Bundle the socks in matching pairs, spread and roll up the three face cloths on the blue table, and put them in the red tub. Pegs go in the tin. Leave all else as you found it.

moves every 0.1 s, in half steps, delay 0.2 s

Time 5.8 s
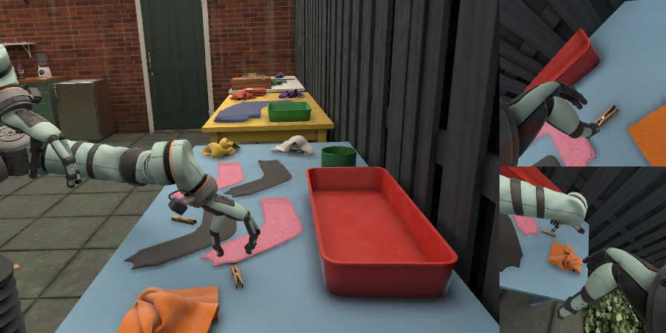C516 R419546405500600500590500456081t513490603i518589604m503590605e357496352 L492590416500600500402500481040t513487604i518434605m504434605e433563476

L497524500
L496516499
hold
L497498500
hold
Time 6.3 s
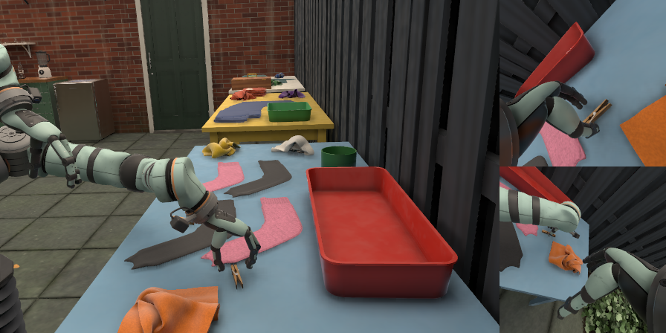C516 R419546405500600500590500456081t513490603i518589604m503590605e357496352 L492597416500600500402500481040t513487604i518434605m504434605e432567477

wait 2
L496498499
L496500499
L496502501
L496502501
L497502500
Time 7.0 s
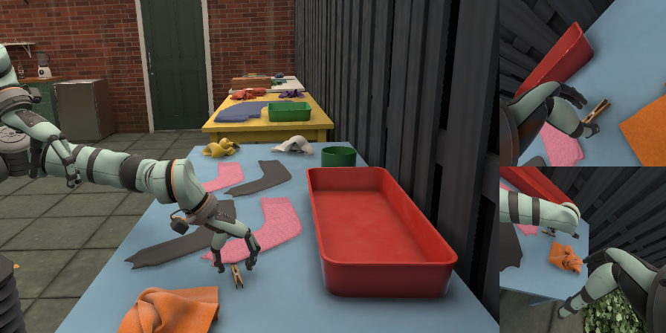C516 R419546405500600500590500456081t513490603i518589604m503590605e357496352 L492598416500600500402500481040t513487604i518434605m504434605e432568477

L497502500
L497502500
L497500500
L497500500
L497502500
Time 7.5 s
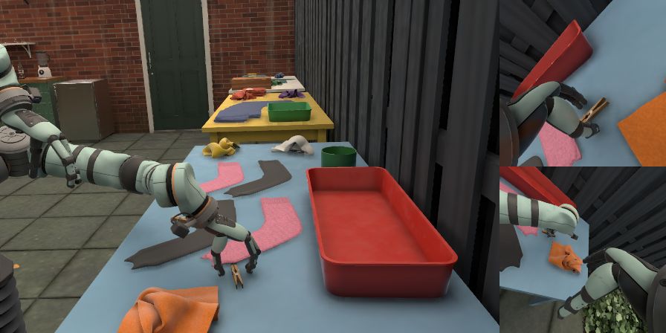C516 R419546405500600500590500456081t513490603i518589604m503590605e357496352 L492600416500600500402500481040t513487604i518434605m504434605e432568477

L497502500
L497502500
L496502499
L496502499
L496502501
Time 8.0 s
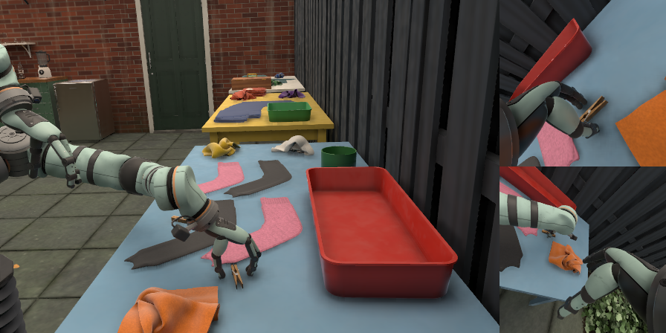C516 R419546405500600500590500456081t513490603i518589604m503590605e357496352 L492601416500600500402500481040t513487604i518434605m504434605e432569477

L496502501
L497496500
Lm500501500
hold
hold
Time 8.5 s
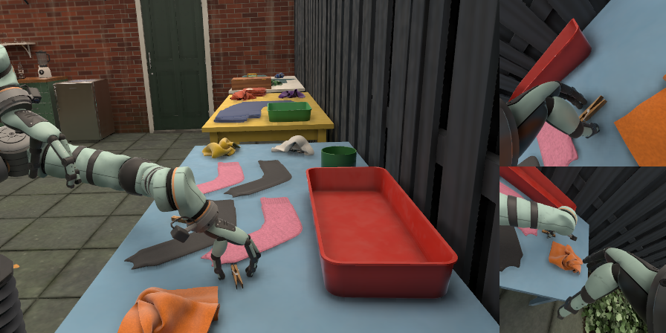C516 R419546405500600500590500456081t513490603i518589604m503590605e357496352 L492601416500600500402500481040t513487604i518434605m504434605e431569477

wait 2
Lt500496500i500504500m500504500
L497494500t500495500i500505500m500505500
Li500505500m500505500
Lt500496500i500505500m500505500
Lt500496500i500505500m500505500
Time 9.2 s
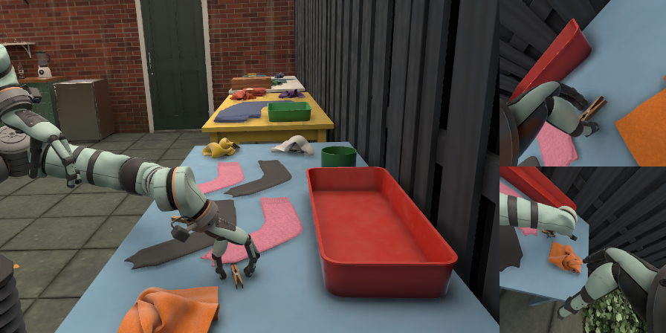C516 R419546405500600500590500456081t513490603i518589604m503590605e357496352 L492601416500600500402500481033t513484604i518438605m504438605e431569477

Li500505500m500505500
Lt499496500i500505500m500505500
Lt499496500i500505500m500505500
Lt500496500i500505500m500505500
Lt500496500i500505500m500505500
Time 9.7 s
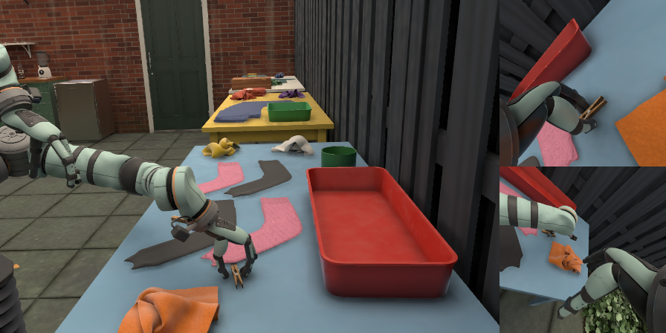C516 R419546405500600500590500456081t513490603i518589604m503590605e357496352 L492601416500600500402500481019t513478604i518446605m504447605e431569477

Lt500496500i500505500m500505500
Lt500495500i500505500m500505500
Lt500497500i500506500m500505500
Lt500497499i500502499m500501499
Lt501491497i500505497m500502498
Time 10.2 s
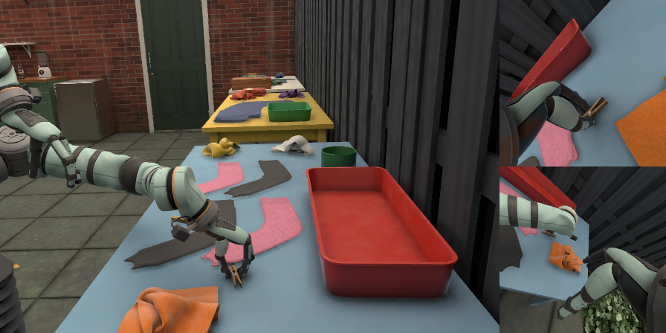C516 R419546405500600500590500456081t513490603i518589604m503590605e357496352 L492601416500600500402500481010t513474605i518452606m504452606e431569477

Lt501485495i499507496m500503497
Li499508497m500504498
Li499509497m500505498
hold
L496494501
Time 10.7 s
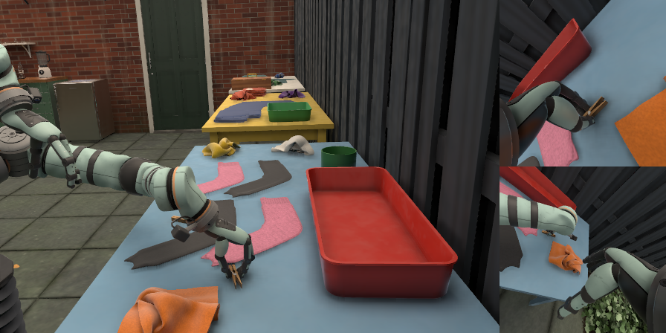C516 R419546405500600500590500456081t513490603i518589604m503590605e357496352 L492601416500600500402500481008t513473604i517453605m503453605e431569477

L496484501
L497472500
L497456500
L496442501499500499500
L492432506500508494500
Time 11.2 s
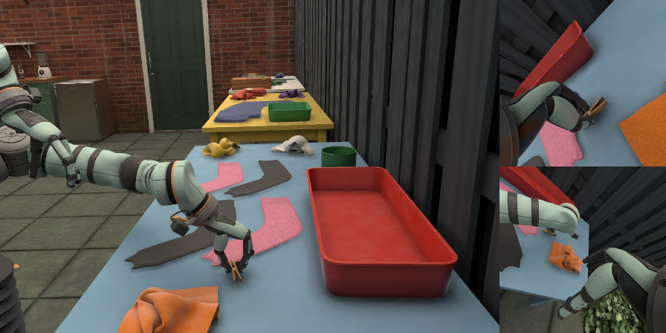C516 R419546405500600500590500456081t513490603i518589604m503590605e357496352 L492597417500600500402500481007t513473604i517453605m503453605e432568477

L489426511500516489500
L485424521500520486500
L479426530500522486500
L472428540501522487500
L468430550501522487500
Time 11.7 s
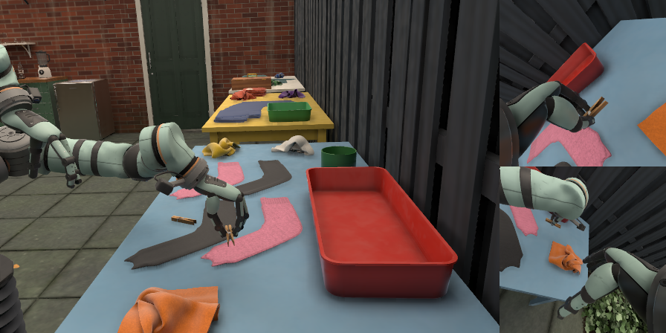C516 R419546405500600500590500457081t513490603i518589604m503590605e357496352 L489579420509600499401509493007t513473604i517453605m503453605e433562482

L462434558501522487500
L459440564500522489500
L461450562499518490500
L465460555500514492500
L472470543501512493500
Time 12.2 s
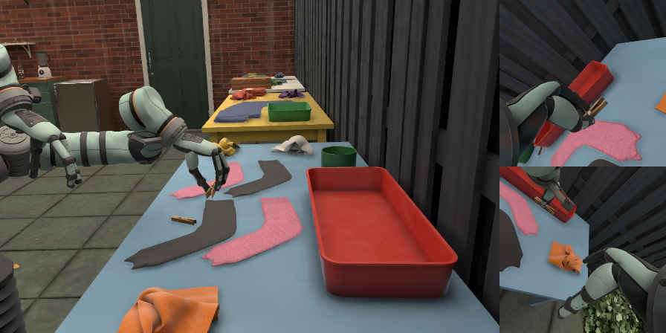C516 R419546405500600500590500457081t513490603i518589604m503590605e357496352 L481562435522598496403522514007t513473604i517453605m503453605e430557503

L479480530501508496500
L487488516
hold
hold
hold
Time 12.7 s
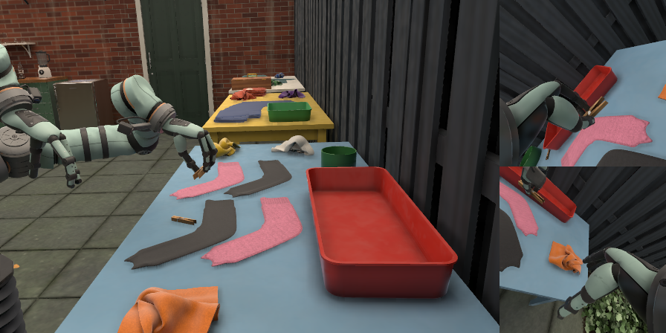C516 R419546405500600500590500456081t513490603i518589604m503590605e357496352 L476556444526596494406527521007t513473604i517453605m503453605e425554516

B500502499
B499508497
B498517494
B497526491
B497534489
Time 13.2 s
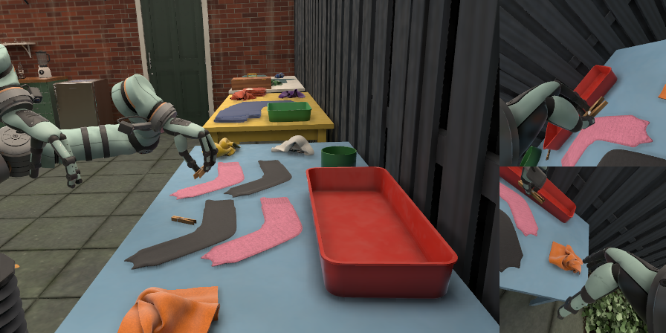C516 R419546406500600500590500456081t513490603i518589604m503590605e357496353 L476556444526596494406526522007t513473604i517453605m503453605e426554517

B496542486
B496548483
B495554481
L499498501500502500500 B495560480
B495564478
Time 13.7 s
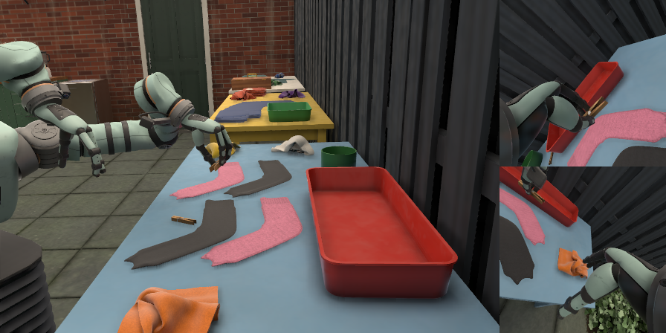C516 R425546421500600500587500451081t513490603i518589604m503590605e360496369 L484556456525596493407526526007t513473604i517453605m503453605e437554530

B494566477
B494568477
B494568477
B494567477
B495565477
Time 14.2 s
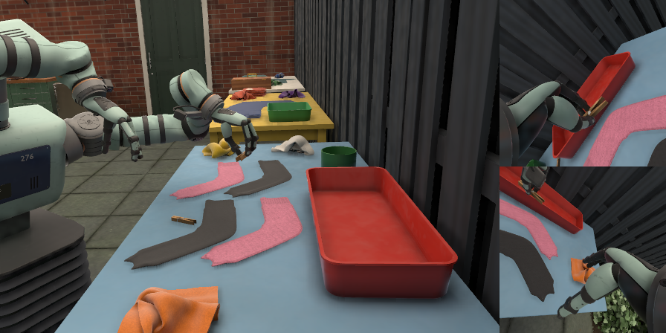C516 R437546445500600500583500444081t513490603i518589604m503590605e367496398 L499556475525596490410526535007t513473604i517453605m503453605e457554551

B495562478
L497496497 B495558480
B495552482
B495546484
B496539487
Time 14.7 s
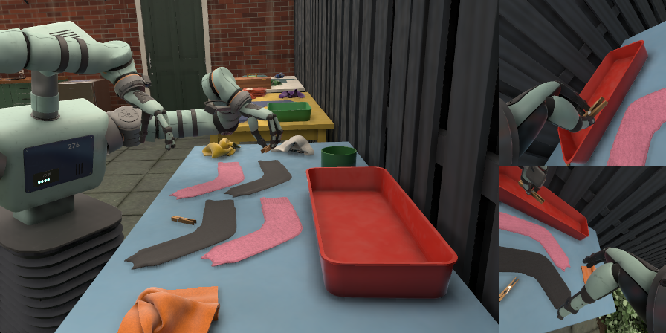C516 R450546465499600500578500437081t513490603i518589604m503590605e376496425 L514557490523597488413526542007t513473604i517453605m503453605e479554570

B497531490
B498522492
B499513495
hold
hold
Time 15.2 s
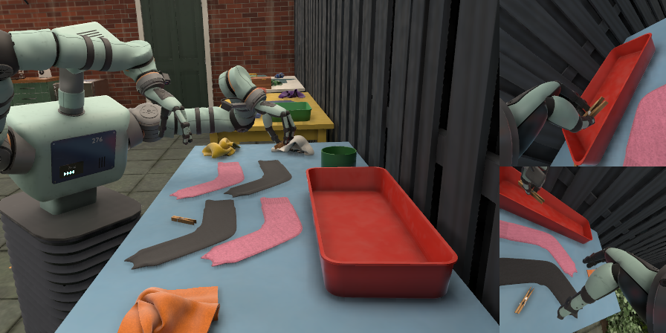C516 R457546476499600500575500434081t513490603i518589604m503590605e382496440 L522557498523597487415526546007t513473604i517453605m503453605e492554580

hold
hold
hold
hold
hold
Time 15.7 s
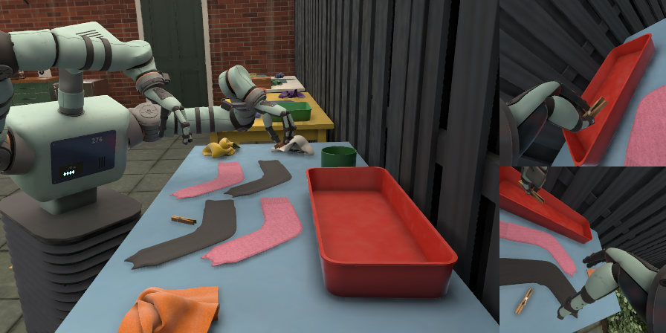C516 R456546476500600500575500434081t513490603i518589604m503590605e383496441 L522556498523596487415526546007t513473604i517453605m503453605e493554581

hold
L503496511
L510496527499498499500
L517496542
L523496554499498496500
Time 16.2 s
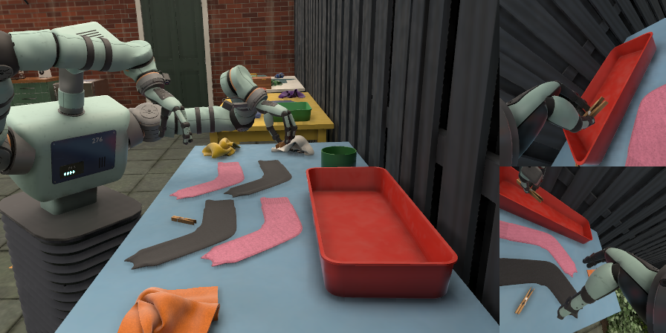C516 R456546476500600500575500434081t513490603i518589604m503590605e383496441 L523557500523596487415526546007t513473604i517453605m503453605e492554582

L531496568499496496500
L537496579499496496500
L540494582499496496500e466488571
L541494583499496496500e465492564
L541496583500496494500e469506551
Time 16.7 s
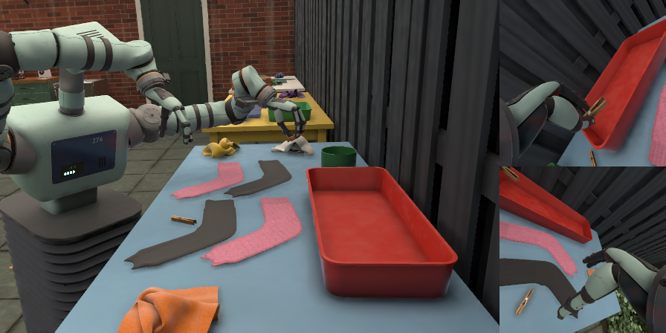C516 R457546476500600500575500434081t513490603i518589604m503590605e383496441 L532556517527595486415530543007t513473604i517453605m503453605e487551599

L541498580500494494500e476526538
L543500579499494496500
L541500578499496496500
L541498578499496496500
L541498578499494496500
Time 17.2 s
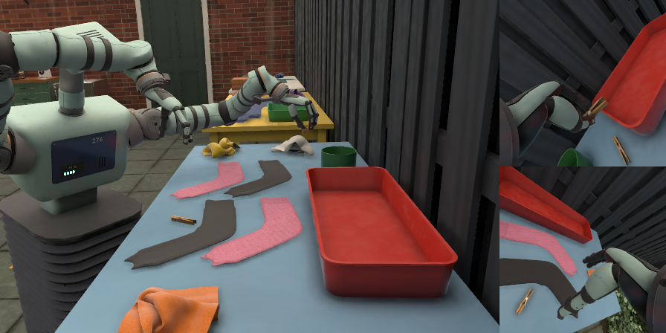C516 R457546476500600500575500434081t513490603i518589604m503590605e383496441 L545556540531594485415535539007t513473604i517453605m503453605e478555613

L543504576500494497500
L544510572501494499500
L547520569501492499500
L547528569501492499500
L550534566500494500500
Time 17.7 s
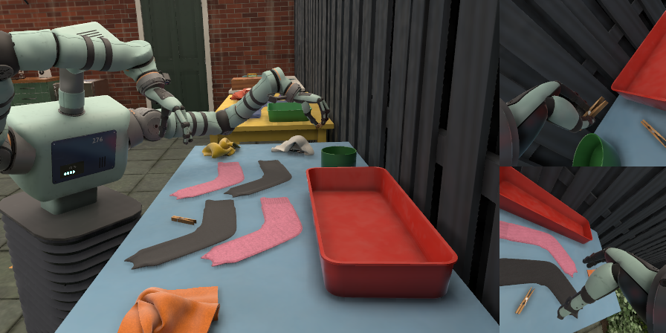C516 R456546476500600500575500434081t513490603i518589604m503590605e383496441 L557558561535593485414538535007t513473604i517453605m503453605e475564616

L550540563500494500500t500487496m500504499
L543538554501494499500
L534532542501494499500
L526522531
L517514520500498500500
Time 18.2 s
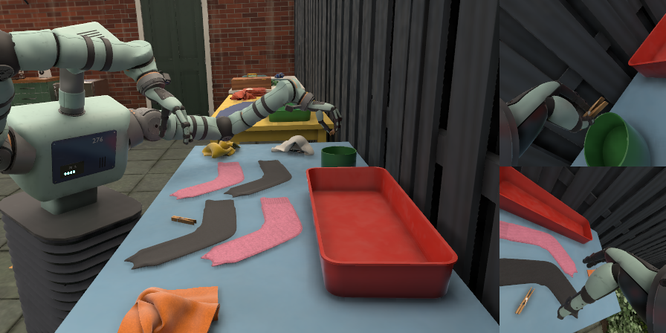C516 R457546476500600500575500434081t513490603i518589604m503590605e383496441 L571568578536593487413538531008t512473604i517453605m503452606e475570615

L507506510
hold
hold
hold
Lm501505497
L496498499
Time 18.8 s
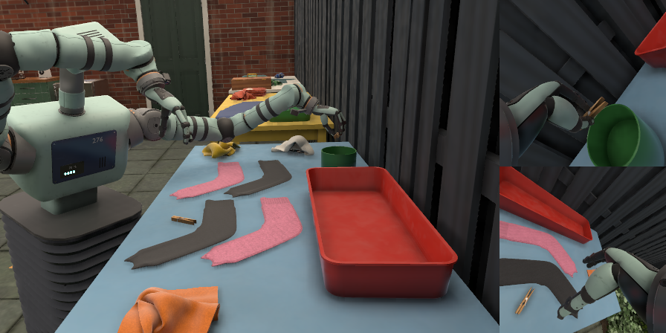C516 R457546476500600500575500434081t513490603i518589604m503590605e383496441 L575571582536593488412538529008t512473604i517453605m503452606e475570614

L496502499501500501500e506506491
L497504500
L497506500500500503500
L497506500501500504500
L497506500
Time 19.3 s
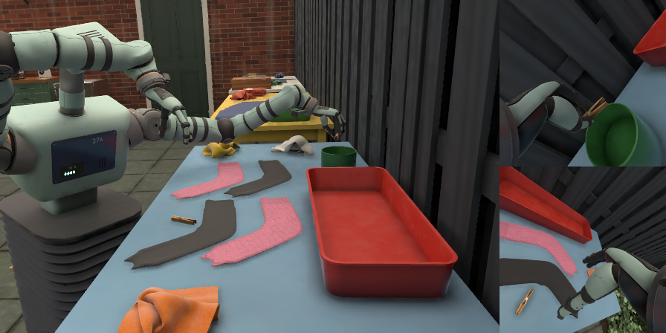C516 R457546476499600500575500434081t513490603i518589604m503590605e383496441 L575573582535593488412537530007t512473604i517453605m504453605e476572613

L497506500501500501500
L497506500500500503500
L499506501500500503500
L499506501500500503500
L497506500503500503500
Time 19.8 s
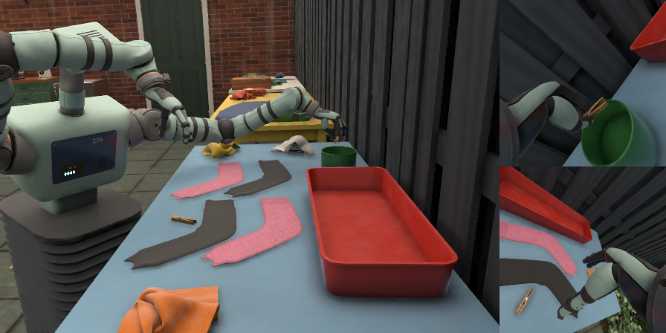C516 R457546476500600500575500434081t513490603i518589604m503590605e383496441 L575576582532594489411534530007t512473604i517453605m504453605e476572613

L497508500503500503500t502487496
L499506499
L499506499500500503500
L497506500
L497506500501498501500
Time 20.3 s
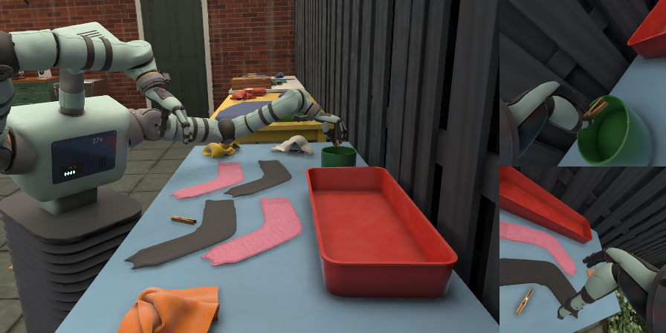C516 R457546476500600500575500434081t513490603i518589604m503590605e383496441 L575579582529595490410531530007t512473604i517453605m504453605e477572612

L497506500500498503500
L497506500500500503500
L497508500503500503500
L497508500503500503500
L497506500500500503500
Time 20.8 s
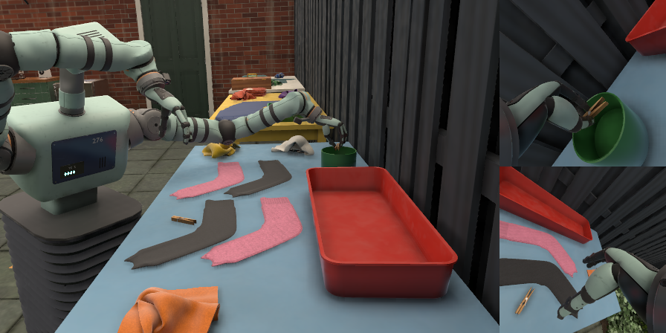C516 R457546476500600500575500434081t513490603i518589604m503590605e383496441 L576582582527596491409528530007t512473604i517453605m504453605e477572612

L497506500500500503500
L497506500
L497506500501500501500
L497506500501500504500
L497506500
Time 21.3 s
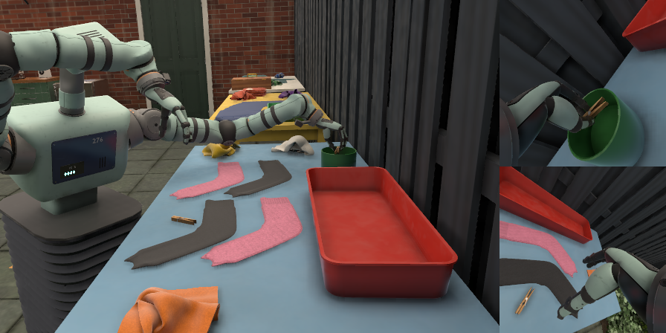C516 R457546476500600500575500434081t513490603i518589604m503590605e383496441 L576585582524597492408526530007t512473604i517453605m504453605e477573611

L497506500501500501500
L497508500500500503500
L497508500500500503500
L499506501503500503500
L499504501
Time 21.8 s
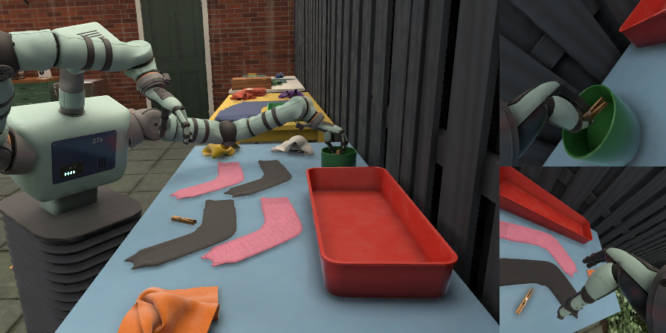C516 R457546476500600500575500434081t513490603i518589604m503590605e383496441 L576588582521597493407523530007t512473604i517453605m504453605e478573610

L497500500
L496498499
hold
Lt503487496
Lt502490497i500507497m500503498
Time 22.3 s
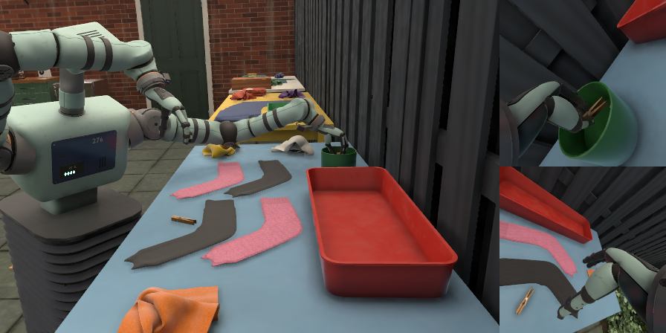C516 R457546476500600500575500434081t513490603i518589604m503590605e383496441 L576590582520598494407521531007t512473604i517453605m504453605e478573610

Lt500497499i500502499m500501499
Lt499500500i500499500m500499500
Lt499501500i500499500m500499500
Lt500502500i500498500m500498500
Lt500502500i500498500m500497500
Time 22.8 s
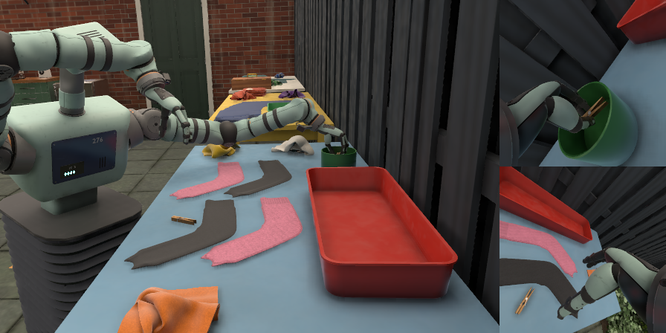C516 R457546476499600500575500434081t513490603i518589604m503590605e383496441 L576590582520598494407521531011t512475605i518451605m504451605e478573610

Lt500505500i500493500m500493500
Lt500509500i500488500m500488500
Lt500507500
Lt501503500
hold
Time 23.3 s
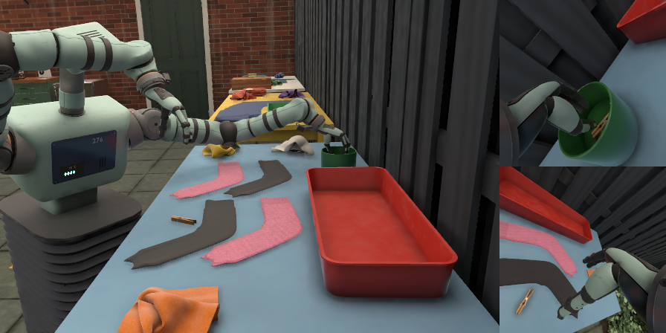C516 R457546476499600500575500434081t513490603i518589604m503590605e383496441 L576590582520598494407521531027t512481605i518442605m504442605e478573610

hold
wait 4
L496480501500502500500
L496464501499504499500
L494446500499506499500
L492434500499510499500
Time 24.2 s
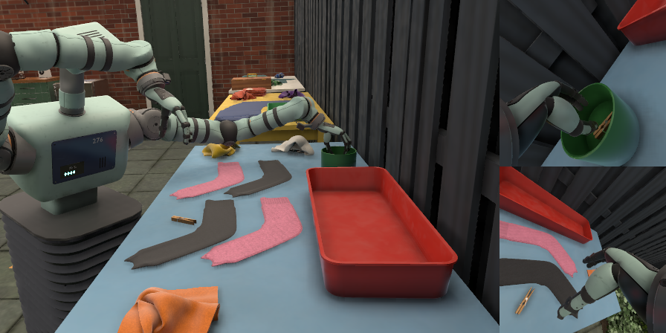C516 R457546476499600500575500434081t513490603i518589604m503590605e383496441 L576588582520598494408521532032t513483605i518439605m504438605e478573610

L490434499497514497500
L490444496500518497500
L487460490501524499500
L483470483501530501500
L480476477503532503500
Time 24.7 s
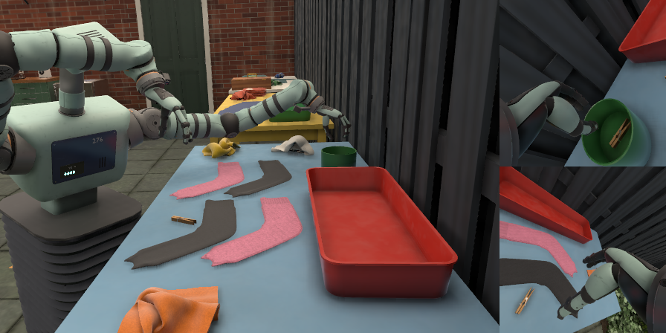C516 R456546476500600500575500434081t513490603i518589604m503590605e383496441 L575573581521597490413523544032t513483605i518439605m504438605e480565609

L477480472504532504500
L474482466504530504500
L473484462501530504500
L473484459501532504500
L473488459503532503500
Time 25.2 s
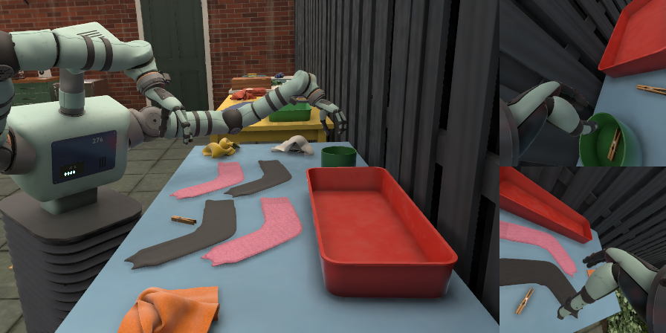C516 R457546476499600500575500434081t513490603i518589604m503590605e383496441 L569568574514598488429519568032t513483605i518439605m504438605e483561605

L476490462503532503500
L477492463501532504500
L479494465503532503500
L482496468504532501500
L483500472504530501500
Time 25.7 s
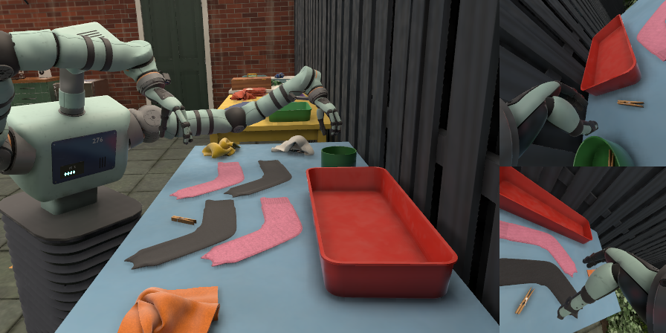C516 R457546476499600500575500434081t513490603i518589604m503590605e383496441 L563566563507599487453515587032t513483605i518439605m504438605e487559599

L483506472504530501500
L484512473504532501500
L484514473504532501500
L484518473504530501500
L486520475506530500500
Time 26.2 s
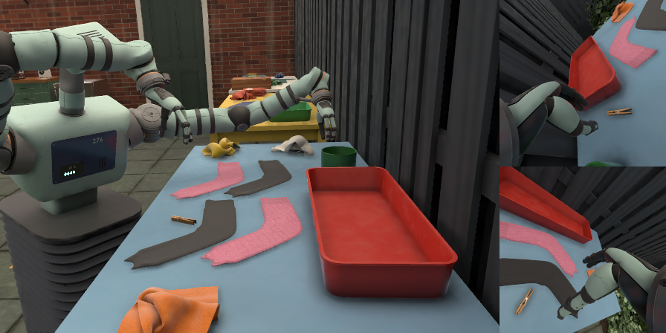C516 R457546476499600500575500434081t513490603i518589604m503590605e383496441 L560569555502599490481510598032t513483605i518439605m504438605e490556590

L486520477506526500500
L487516482504522501500
L490512487503516500500
L491506492503510500500
L493502496
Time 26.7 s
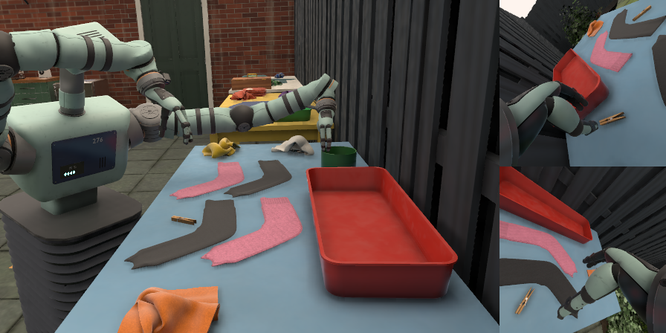C516 R457546476499600500575500434081t513490603i518589604m503590605e383496441 L557575549499600494506506600032t513483605i518439605m504438605e493554581

L493498499500502500500
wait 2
L494496500
hold
L494498500
L493502499500502500500
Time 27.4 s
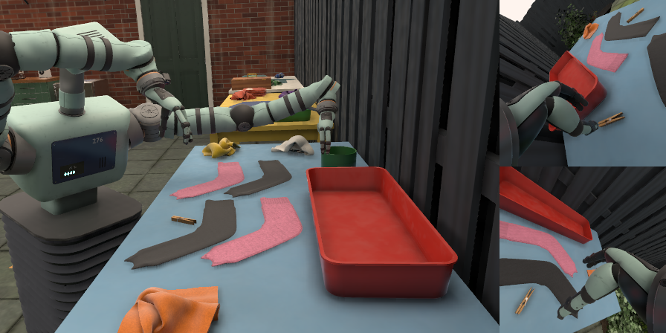C516 R457546476499600500575500434081t513490603i518589604m503590605e383496441 L557576548499600495509506599032t513483605i518439605m504438605e493553578

L493506499
L494508497499502499500
L494508497499504499500
L493506499
L492506497500502500500
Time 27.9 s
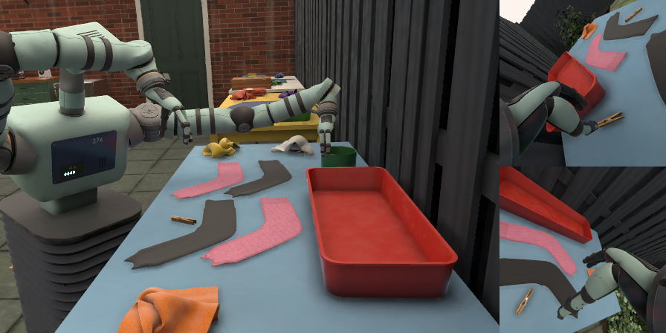C516 R457546476499600500575500434081t513490603i518589604m503590605e383496441 L557578548499600494511506599032t513483605i518439605m504438605e493555578

L494508497500502500500
L494508497500504500500
L493508496
L494506497499502499500
L493506499499502499500
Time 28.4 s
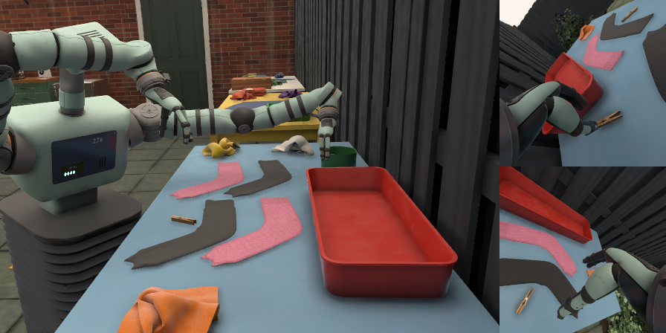C516 R457546476500600500575500434081t513490603i518589604m503590605e383496441 L557581547499600494514506599032t513483605i518439605m504438605e493555577

L493506499500502500500
L493506499500504500500
L493506499
L494508497500502500500
L493508496499502501500
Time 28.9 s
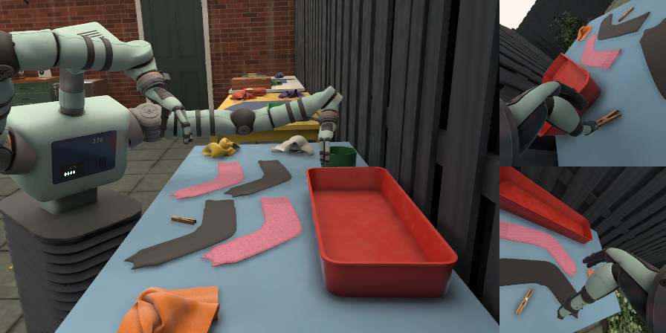C516 R457546476500600500575500434081t513490603i518589604m503590605e383496441 L557584546499600493517507598032t513483605i518439605m504438605e493556576

L492506497499504499500
L493506499499504499500
L493506499
L492506497500502500500
L492506497
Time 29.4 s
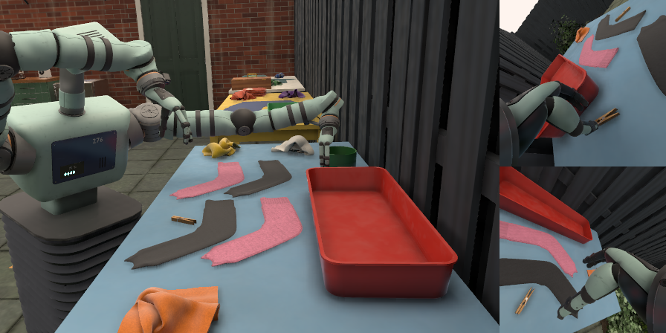C516 R457546476500600500575500434081t513490603i518589604m503590605e383496441 L557588546498600492520508598032t513483605i518439605m504438605e494556575

L493506499500502500500
L493508499500502500500
L493506499500502500500
L493506499501502499500
L492506497
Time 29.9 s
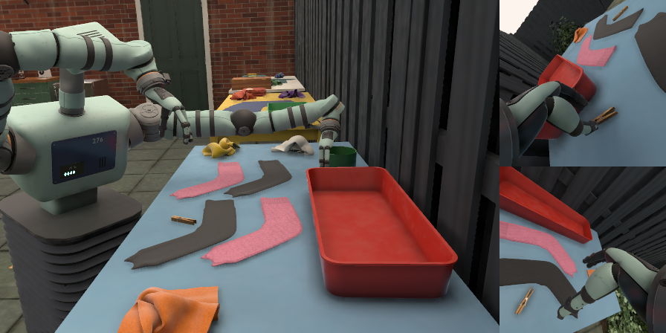C516 R457546476500600500575500434081t513490603i518589604m503590605e383496441 L557591545498600492522508597032t513483605i518439605m504438605e494556573

L492508497500502500500
L492508497
L492506497500502500500
L493506499
L492506500500502497500
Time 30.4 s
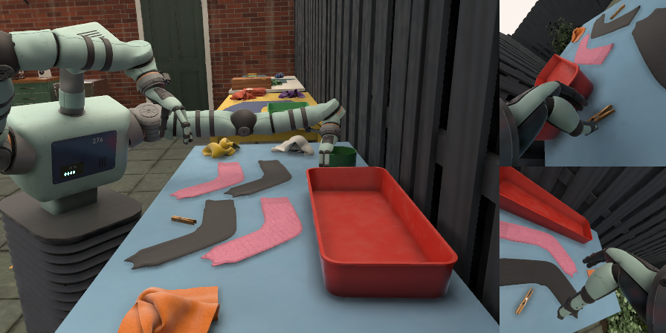C516 R457546476499600500575500434081t513490603i518589604m503590605e383496441 L557594545498600492523508597032t513483605i518439605m504438605e494556572

L490506499
L492506500500502500500e501488484
L493506499e500476477
L490506496e500494489
L490506499501502499500e500504494
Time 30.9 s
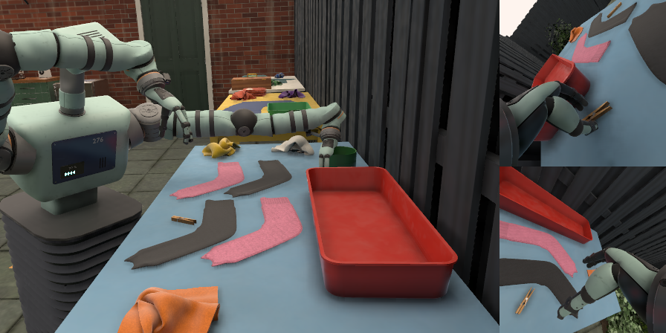C516 R457546476499600500575500434081t513490603i518589604m503590605e383496441 L557597544498600492525508596032t513483605i518439605m504438605e494556570

L490506499e500504494
L490506499
L490506499501500499500
L490506499
Le501496493
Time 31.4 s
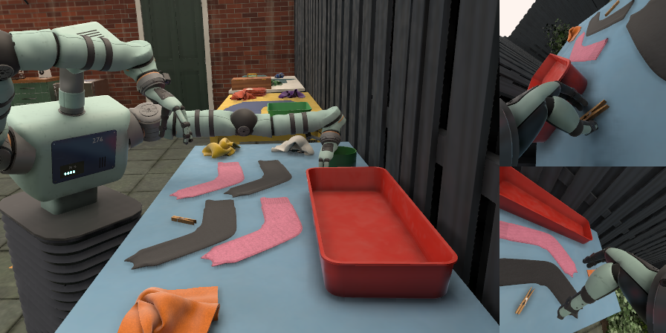C516 R457546476500600500575500434081t513490603i518589604m503590605e383496441 L557600544498600493526507596032t513483605i518439605m504438605e494557569

hold
L489496500500502500500
hold
Lt500501500
hold
